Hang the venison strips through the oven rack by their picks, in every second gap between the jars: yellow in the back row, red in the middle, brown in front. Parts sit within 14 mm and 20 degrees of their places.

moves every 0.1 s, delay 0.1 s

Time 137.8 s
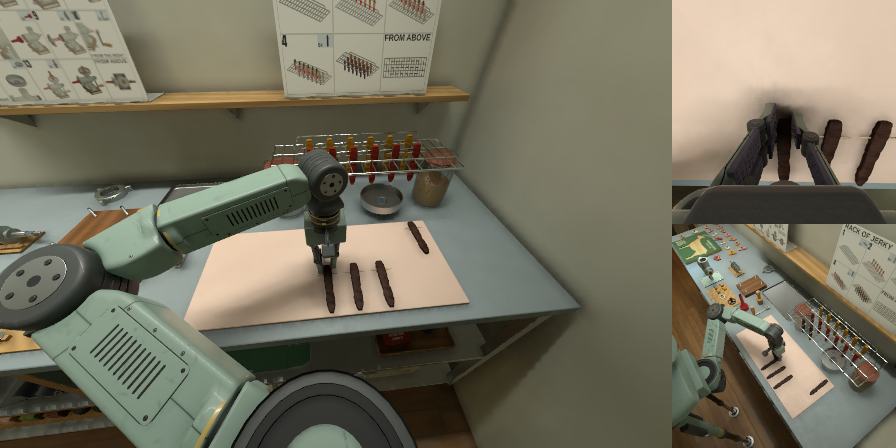C544 R495610337500600500599500511019e419561290 E494543

R500493500501500500500
R501479501503500501500
R505464505507500501500
R509451511511500501500
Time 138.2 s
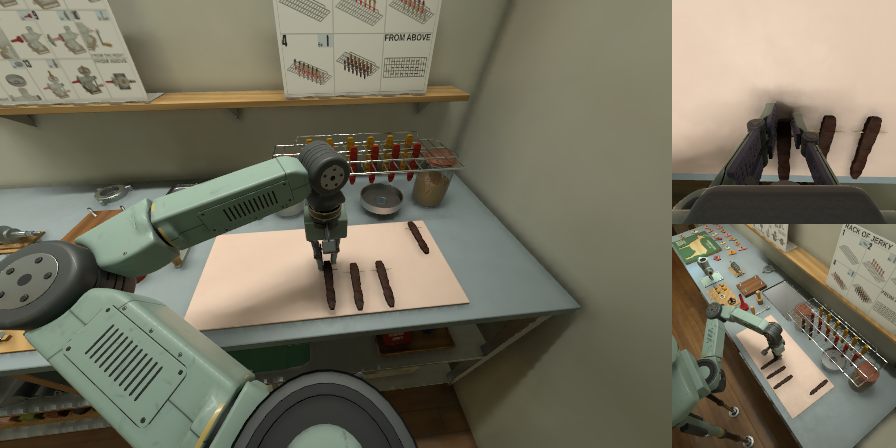C544 R496604338499600504599500511019e419559289 E494543

R513446517513500502500
R517444522514500502500
R519445527516500502500
R519448529516501502500
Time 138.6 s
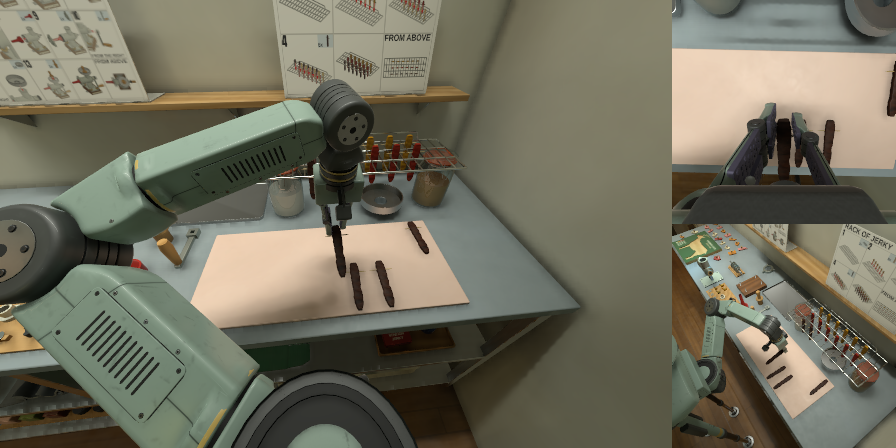C544 R502580346497597523599500512019e424546292 E494543

R519449531516501502500
R519451534517500502500
R518452538517500501500e522487518
R516455542516501501500e522493521
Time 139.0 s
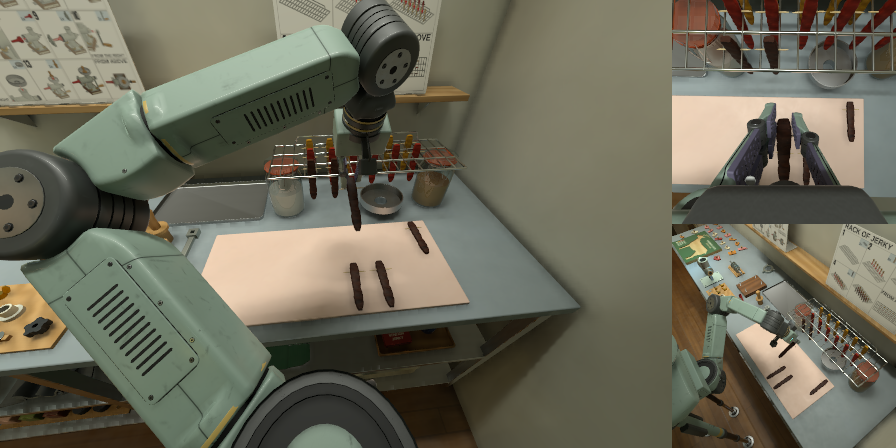C544 R510558360495589546599500511019e434534296 E494543

R513462545515501502500e522497522
R511467546514500502500e521501523
R507477542511500501500e517502518
R503487532507500501500e511500510
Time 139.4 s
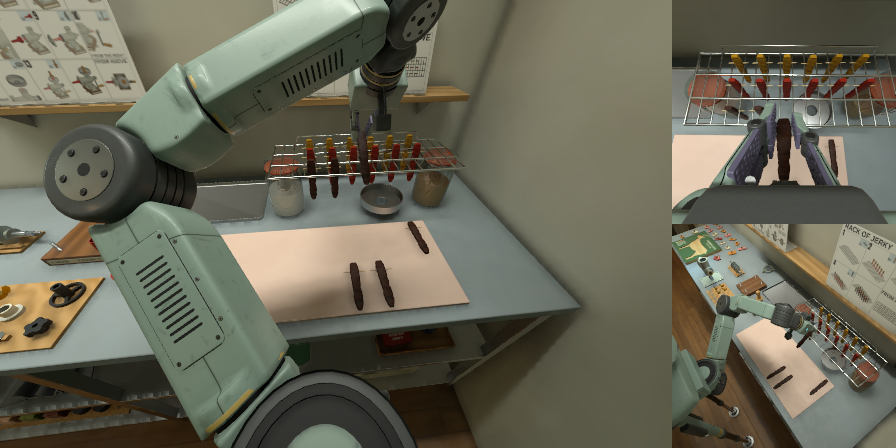C544 R516542379494578562599500510019e444532306 E494543

R501494519505500501500
R500498509
R500500503
hold
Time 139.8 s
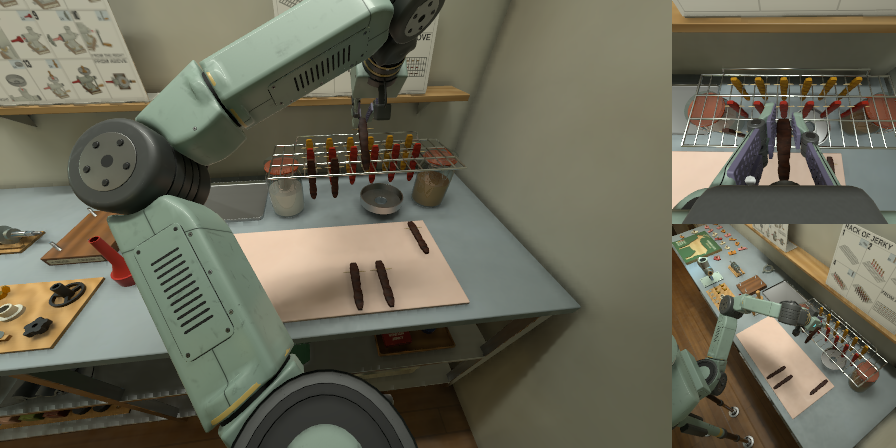C544 R516539386493574567599500510019e447532308 E494543

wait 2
R499499506506500500500e497509505
R498498513512500501500e494518508
R498500518516500501500e492517504
R498501519518500502500e490511498
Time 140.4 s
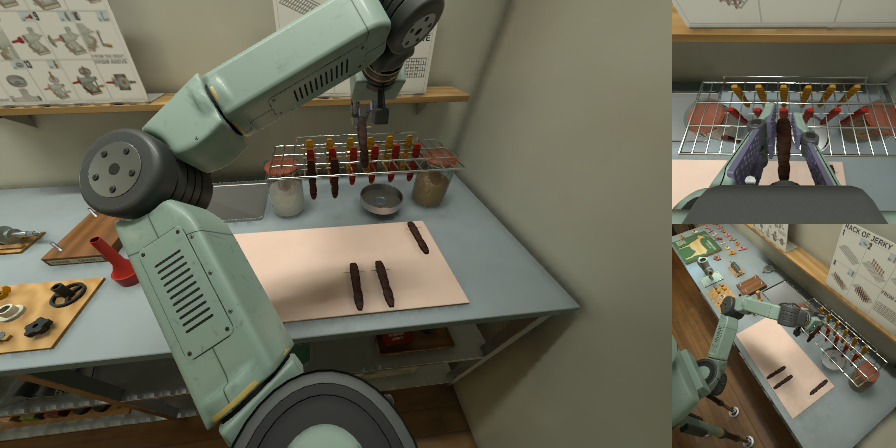C544 R516539389492568573599500510019e446536310 E494543

R498504517520500502500e487507493
R498511512519500502500e486506491
R499523500516500502500
R501532488513500501500
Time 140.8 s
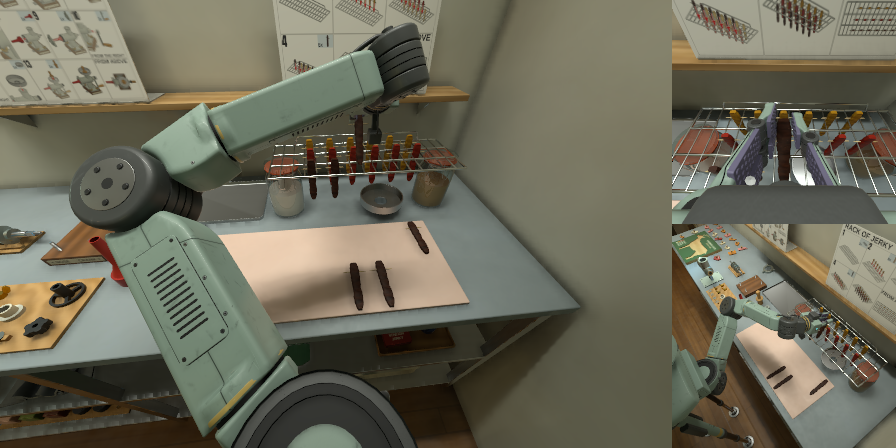C544 R515542396490545589599500511019e441540308 E494543

R502536482512500501500
R503536482512500501500
R502532485511500501500e493516501
R502525489508500501500e496514503
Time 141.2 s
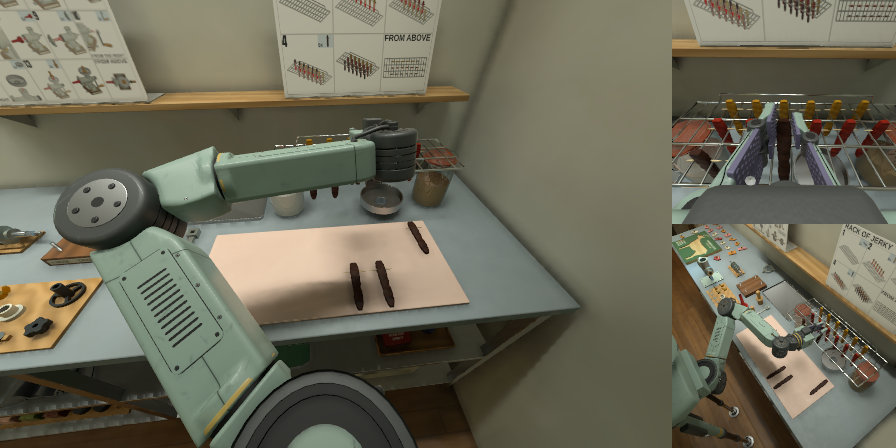C544 R516557389490526596599499511019e435546306 E494543

R501519494505500501500
R501513497
hold
hold
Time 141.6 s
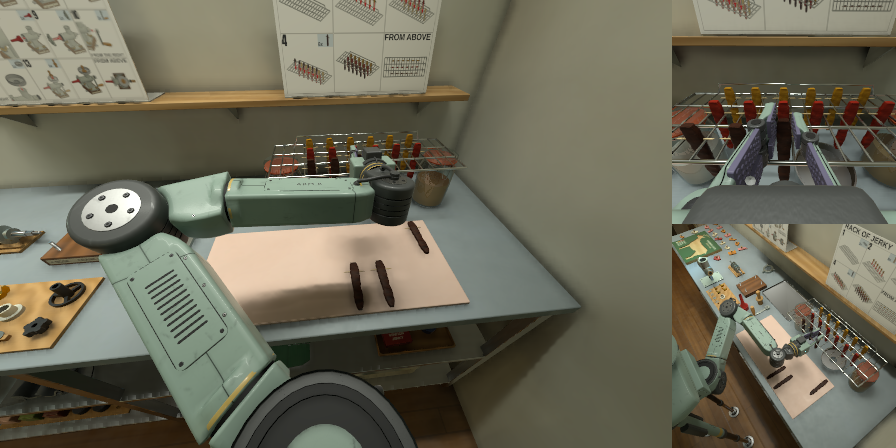C544 R516565386490517598599500511019e434550307 E494543

R500500500
hold
R500500500500500499518
hold
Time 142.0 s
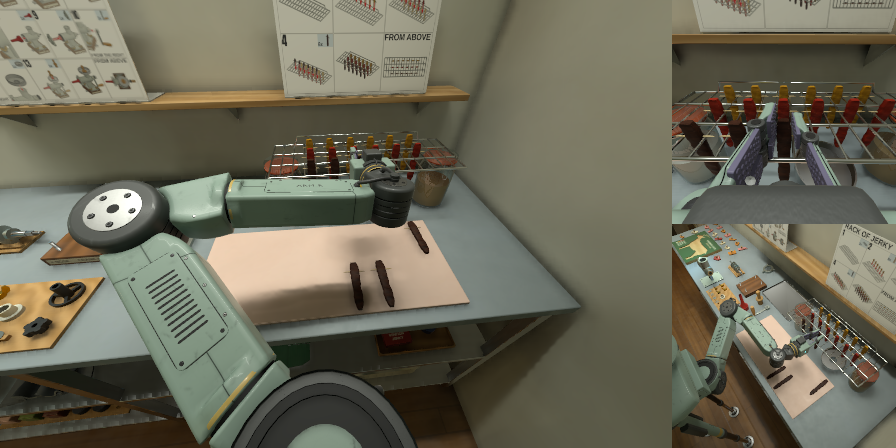C544 R516565386490518598599500511019e434550307 E494543

hold
hold
hold
hold
